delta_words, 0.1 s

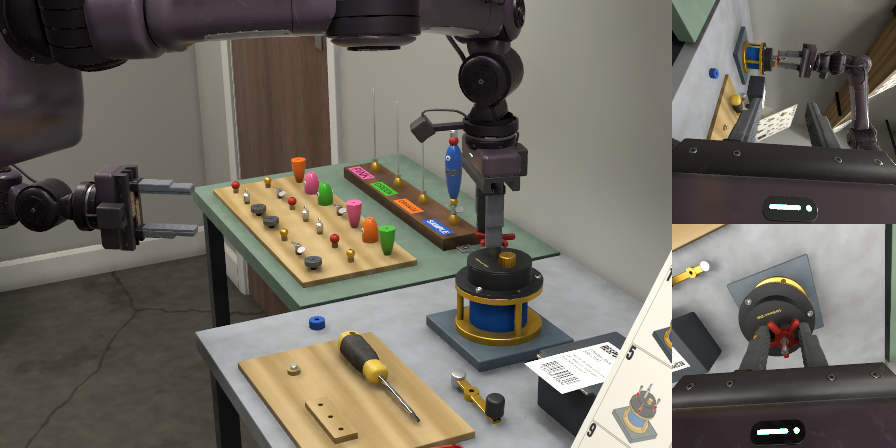R 178 543 1347, 0 100 0, -14 0 99, 33. L -226 533 1442, 98 0 -19, 0 -100 0, 50. Base. Camera 693, -1 36 93, 100 4 0

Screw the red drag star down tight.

R away 3 cw 20 close 33 L right 0 tipaway 0 B500500500
